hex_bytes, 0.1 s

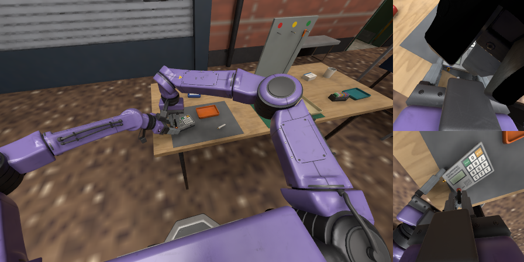R -100 450 421, 0 100 0, 100 0 4, 17. L -118 499 436, 61 67 41, 56 0 -83, 71. Camera 1344, 0 78 63, 100 0 0

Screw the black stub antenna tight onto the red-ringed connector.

800800800800800800D108008008008008008005A7
